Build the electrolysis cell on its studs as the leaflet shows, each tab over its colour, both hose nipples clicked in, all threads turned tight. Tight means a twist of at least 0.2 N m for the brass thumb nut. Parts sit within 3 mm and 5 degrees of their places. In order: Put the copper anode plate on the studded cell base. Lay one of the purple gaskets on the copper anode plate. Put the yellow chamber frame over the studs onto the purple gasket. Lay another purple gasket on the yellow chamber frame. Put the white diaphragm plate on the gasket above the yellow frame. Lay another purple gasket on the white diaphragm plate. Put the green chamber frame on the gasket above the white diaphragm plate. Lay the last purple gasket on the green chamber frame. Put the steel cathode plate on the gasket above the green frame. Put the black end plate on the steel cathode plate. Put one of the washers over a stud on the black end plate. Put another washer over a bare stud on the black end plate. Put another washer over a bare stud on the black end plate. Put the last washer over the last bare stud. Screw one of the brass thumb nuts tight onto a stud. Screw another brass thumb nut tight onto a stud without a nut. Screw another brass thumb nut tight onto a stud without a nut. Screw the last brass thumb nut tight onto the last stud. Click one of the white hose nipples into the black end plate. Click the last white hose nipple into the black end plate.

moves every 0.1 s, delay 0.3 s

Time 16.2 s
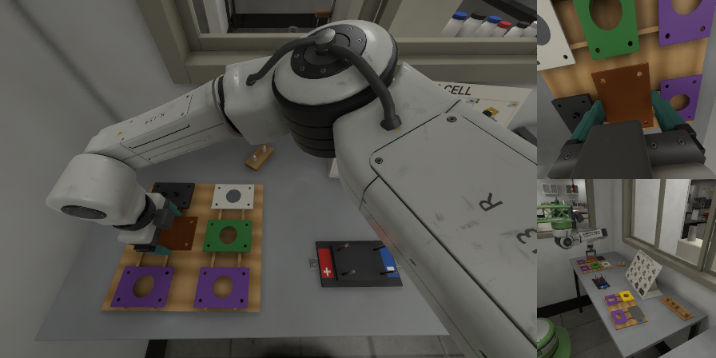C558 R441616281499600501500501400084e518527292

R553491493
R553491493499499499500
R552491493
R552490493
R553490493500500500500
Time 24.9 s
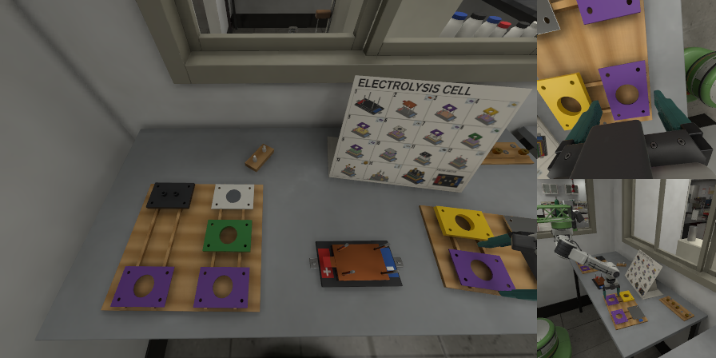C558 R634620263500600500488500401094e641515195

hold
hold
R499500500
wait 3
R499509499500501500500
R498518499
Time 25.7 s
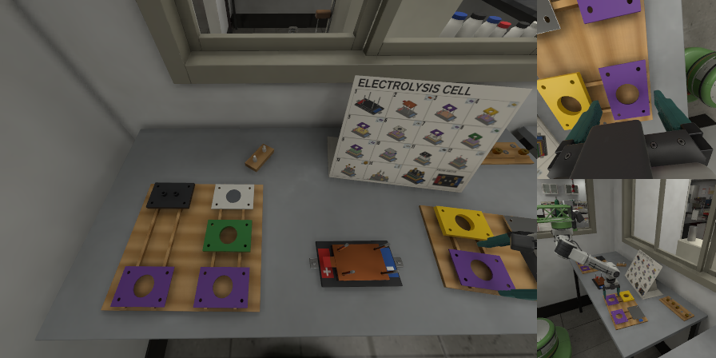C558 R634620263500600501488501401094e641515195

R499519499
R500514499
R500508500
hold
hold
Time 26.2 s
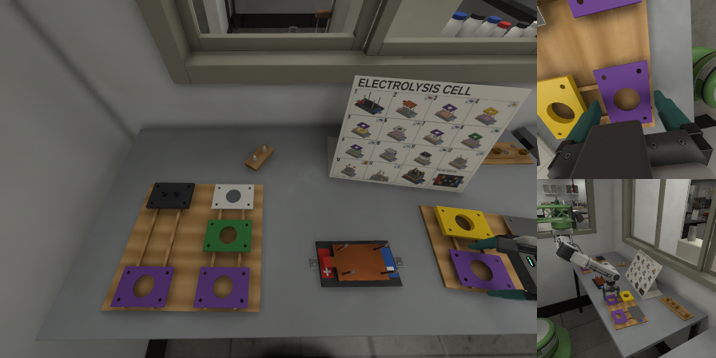C558 R633627263500600500487500401094e641519196

hold
R500499500500500500460
R500499500500500500460
R500500500500500500460
hold
R500500499500500500460
R500500499500500500460
R500500500500500500490
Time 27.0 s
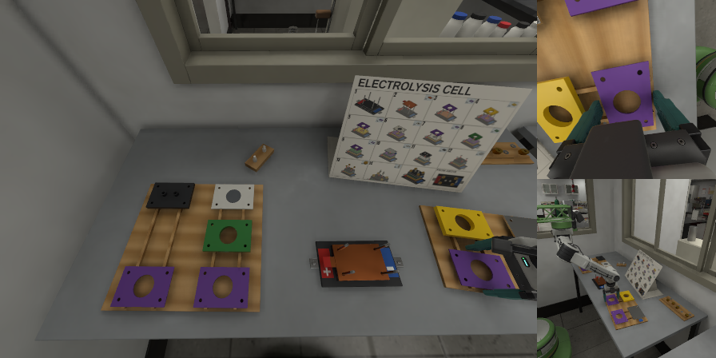C558 R633628263500600500487500401087e641520197

R500500500500500500490
R500494500500500500490
R500485500
R494477500
R485472501500499500500
R473471502499498500500
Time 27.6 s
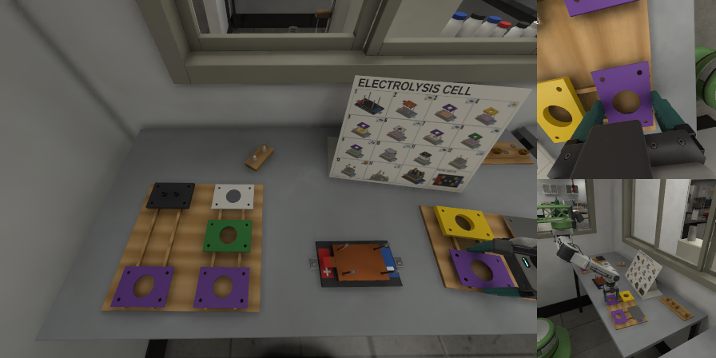C558 R633628263500600501487501401083e641520197

R461475503499498500500
R454480503500497500500
R452481503500497500500
R451482503500497500500
R449485503500497501500
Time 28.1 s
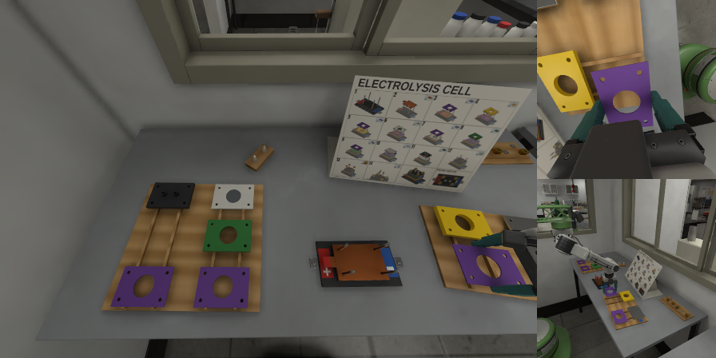C558 R622614264500600500489500401083e640508198

R448490503500496501500
R448495503500496500500
R447499503500497500500e497509544
R447502503499497501500
R448504503499497501500
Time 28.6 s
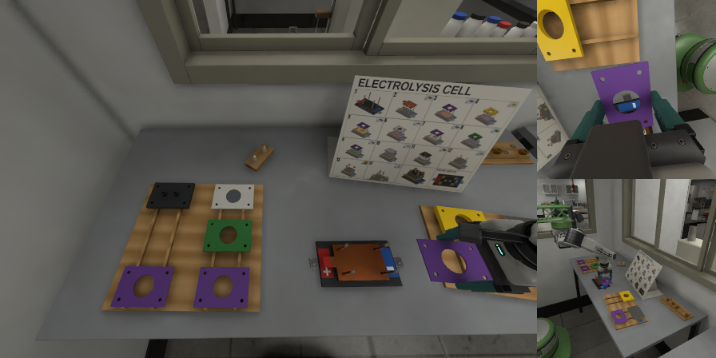C558 R595606265500600500495500400083e638502211

R450504503500497500500
R458504503
R468503502
R480501501
hold
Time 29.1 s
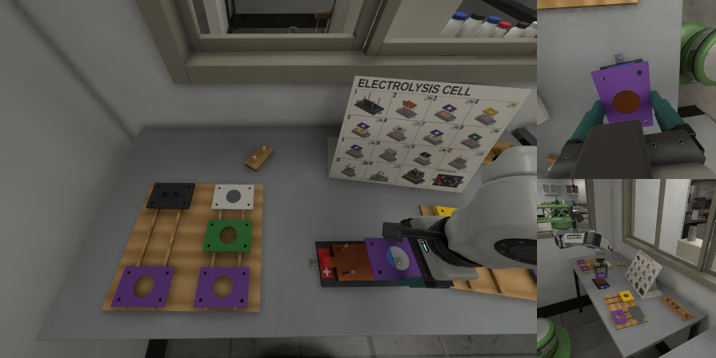C558 R567607266500600500501500400083e634509238

hold
R500500500
hold
R500501500
R500504499501499500500
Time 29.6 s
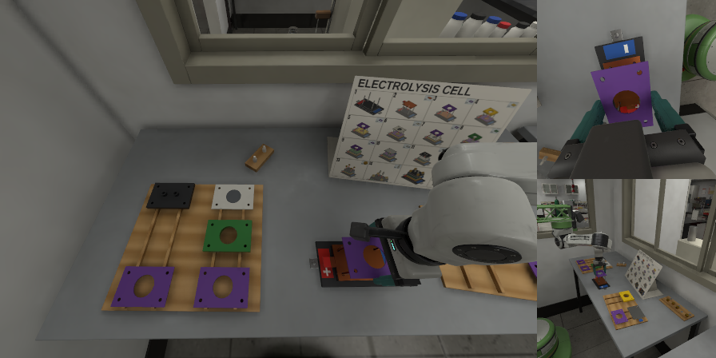C558 R558608267500600500501500400083e629513249

R500506499
R500507500
R500506500
R500506500
R500506500
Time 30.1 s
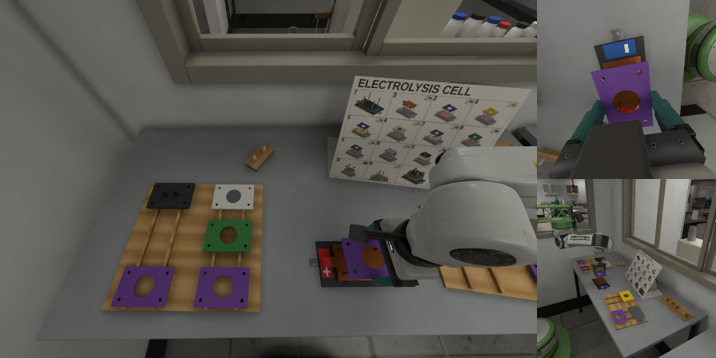C558 R558610267500600501502501400083e629514249

R500506500
R500506500
R500505500
hold
hold
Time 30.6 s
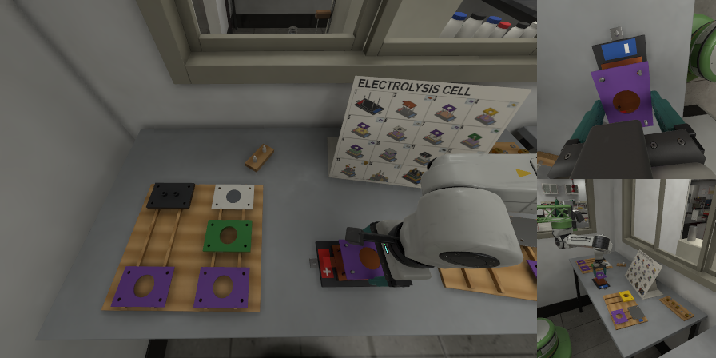C558 R558614267500600501502501400083e629517250

R500500500
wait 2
R500509499
R500520499
R500524500
R500522500
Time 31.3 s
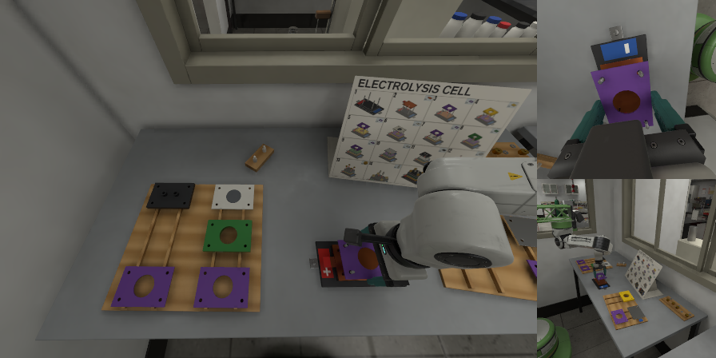C558 R558616267500600501502501400083e629518251

R500516500
R500509500
hold
hold
hold
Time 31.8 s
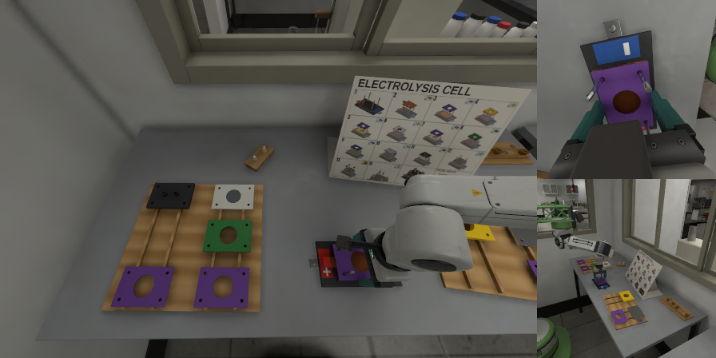C558 R558627267500600501502501400083e628527252

R500501500500500500511
hold
hold
hold
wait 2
R500492500
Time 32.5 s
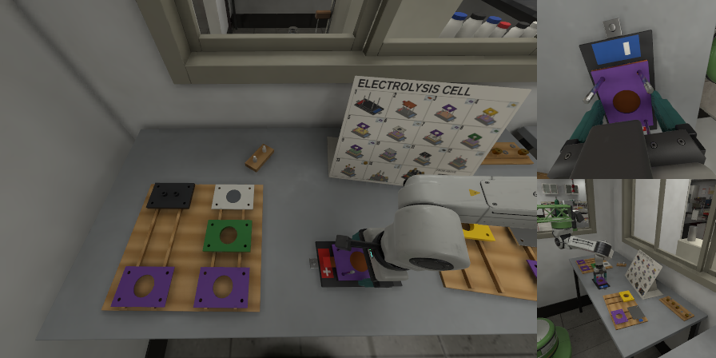C558 R558627267500600500502500400089e628528253

R500481500
R500469500
R500460500
R504459501
R510466503
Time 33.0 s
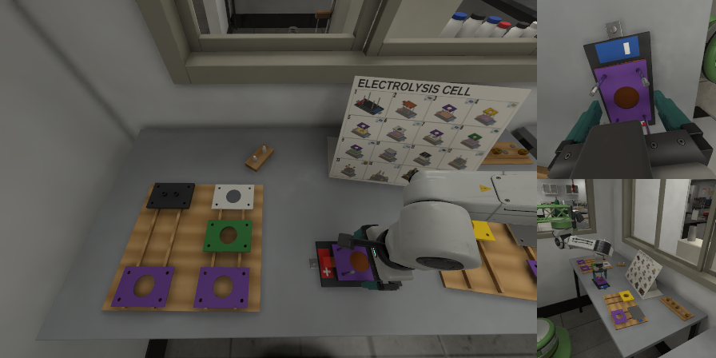C558 R558622267500600501502501400094e629525252

R519478506500501500500
R529490509500502500500
R539498512500502500500
R546501514500503500500
R550503516500503500500
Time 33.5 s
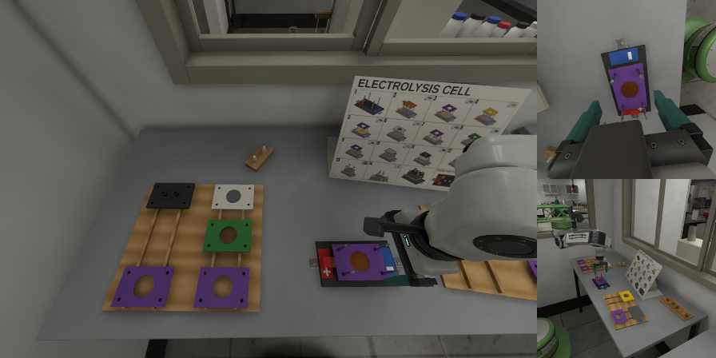C558 R564605269500600501501501400094e631508244

R551506516500503500500
R550508516500503500500
R549509515500503500500
R549511515500502500500
R550512515500502499500
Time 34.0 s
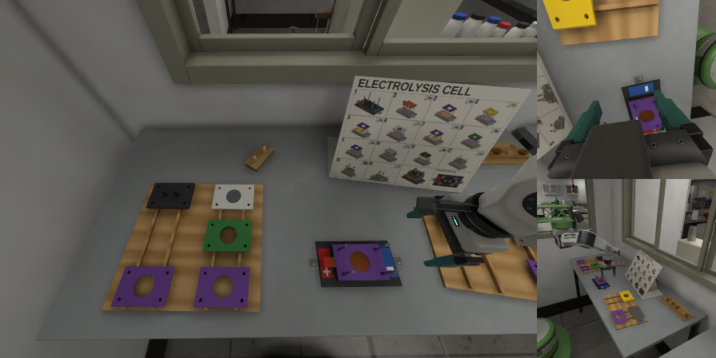C558 R589607277500600500496500400094e637506226

R549512515500503499500
R549512516500503500500
R548512516500503500500
R546512515500503499500
R539510512
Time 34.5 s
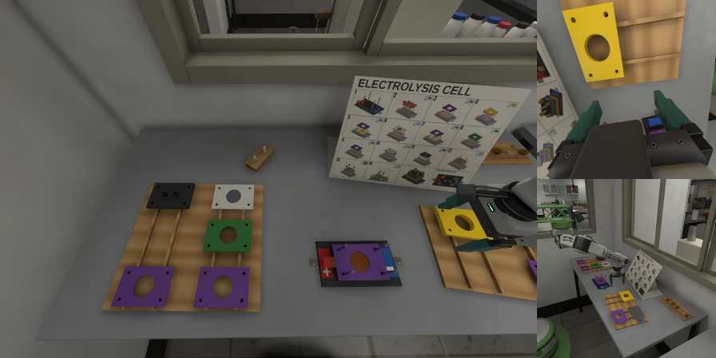C558 R616613286500600500491500400094e640512219

R529507509501501500500
R519504506
hold
hold
hold
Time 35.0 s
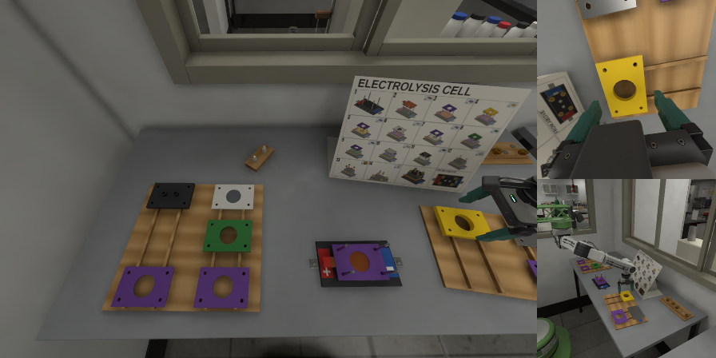C558 R636618292500600500488500401094e640521219

hold
R500511499
R499522499500501500500
R499523499
R500517500
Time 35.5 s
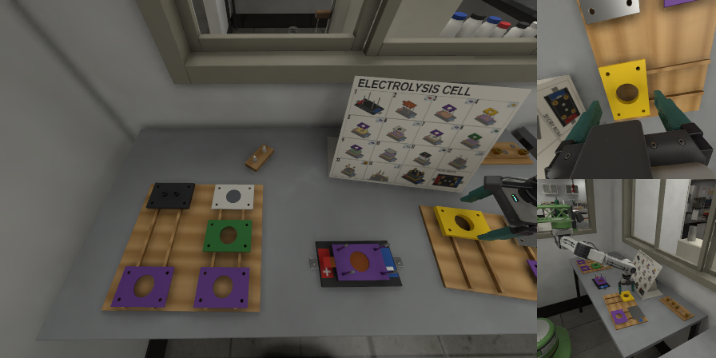C558 R637619293500600500488500401094e640521219

R500509500
hold
hold
hold
hold
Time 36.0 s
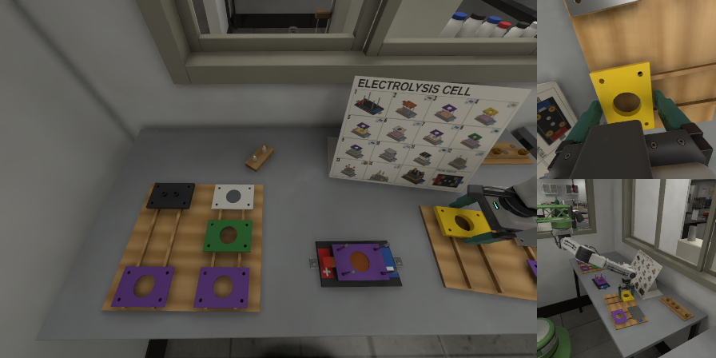C558 R637628293500600500487500401094e640528221

R500500500500500500460
R500500500500500500460
R500500500500500500460
R500499499500500500460
R500499500500500500460
R500499500500500500490
R499494500500500500490
R499484499500500500490
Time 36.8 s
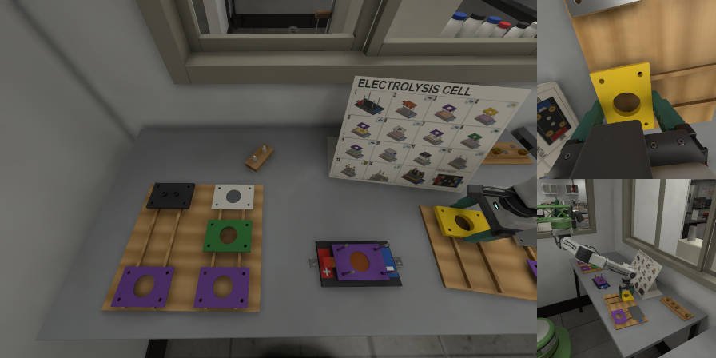C558 R637628292500600500487500401083e640528221

R493475498
R482472494500499500500
R469473490500498500500
R458478487499497500500
R451482485499497500500
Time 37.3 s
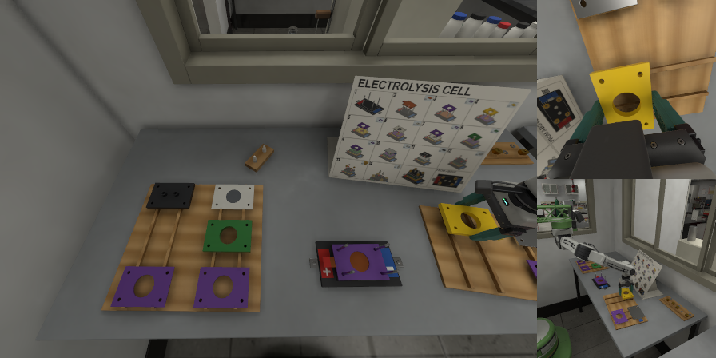C558 R635620292500600500487500401083e641523220

R449483484500497500500e497482500
R448483483500497501500e497484501
R447485483500497501500e496487507
R447489484499497500500e495488515
R446493484499496500500
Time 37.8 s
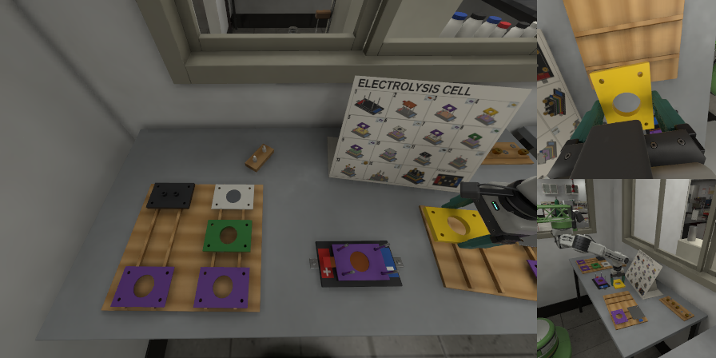C558 R611609284501600500492500400083e639511218

R446497483500496501500
R446500482500497501500
R447503483500497500500
R448503484500497500500
R455502486
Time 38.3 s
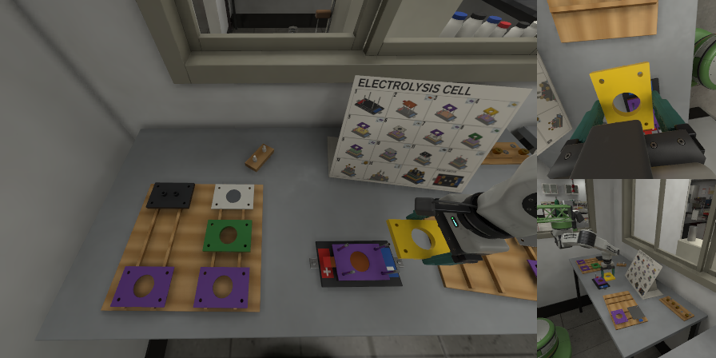C558 R582605275500600500498500400083e637505226

R466502489
R479501493
R491500497
hold
hold
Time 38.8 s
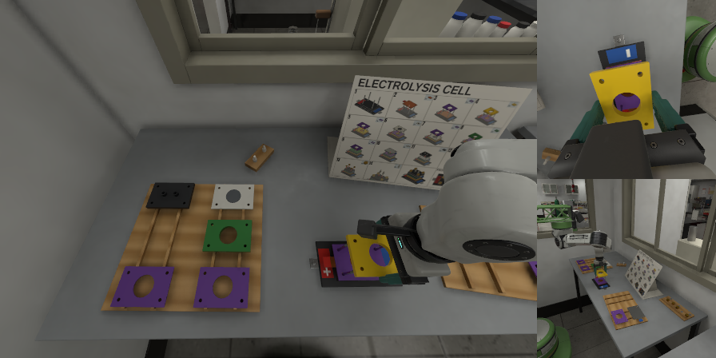C558 R559607267500600500501500400083e630510246

R500502500
R500505500
R500507499
R500507499
R500506500
R500506500
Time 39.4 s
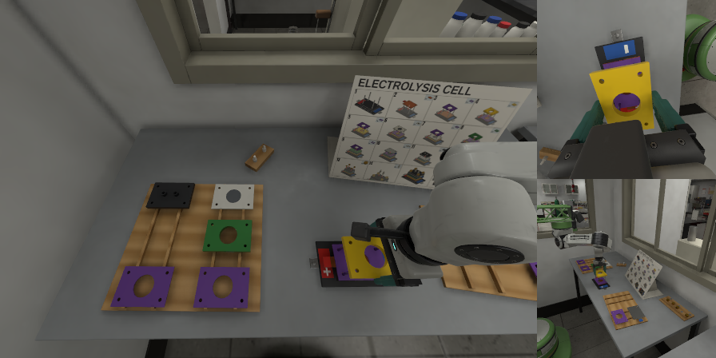C558 R558608267500600500501500400083e629512249

R500506500
R500505500
R500504500
R500503500
hold
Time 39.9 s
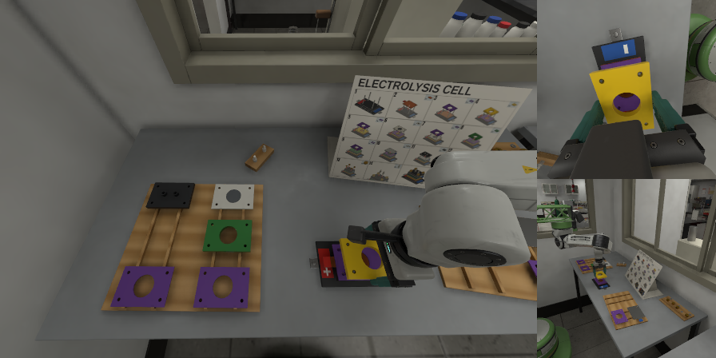C558 R558612267500600500501500400083e629515250

R500500500
hold
hold
R500509500
R500519500
R500523500
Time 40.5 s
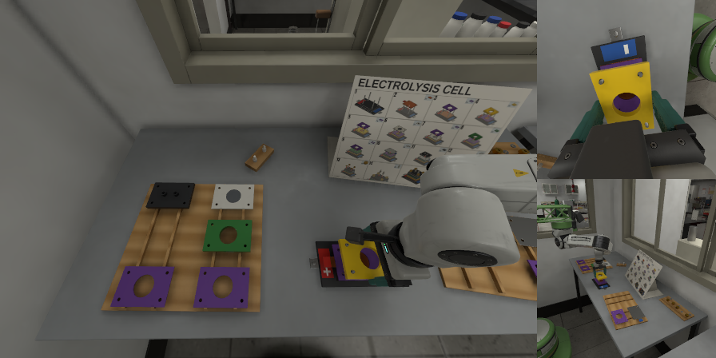C558 R558614267500600500501500400083e629516250

R500521500
R500515499
R500508499
hold
R500500500
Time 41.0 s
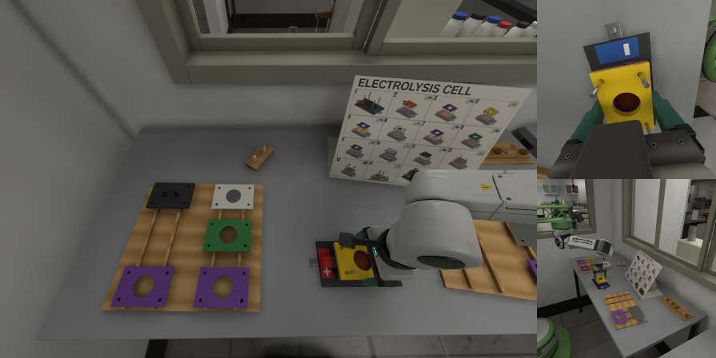C558 R558624267500600500501500400083e628524252

hold
hold
R500500500500499499511
hold
R500501500500500500500
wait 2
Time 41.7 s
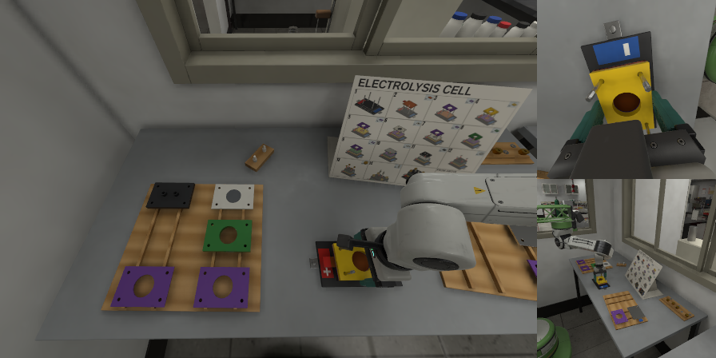C558 R558625267500600500502500400083e628526253

hold
R500492500
R500480500
R501469500
R500461499
R495462499
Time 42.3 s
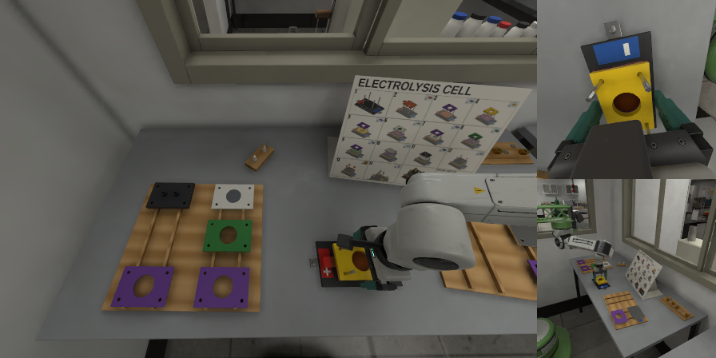C558 R558624267500600500502500400094e628525253

R487469498
R476481496
R465492494
R456500493
R451503492
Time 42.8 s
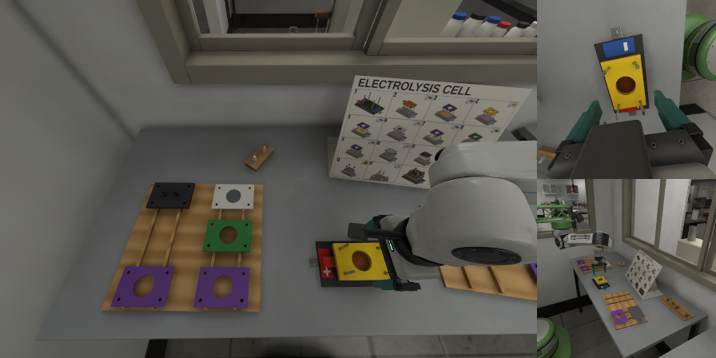C558 R556606266500600500502500400094e628510251

R448504491
R447506491500501500500
R448509492
R449511492
R449513491
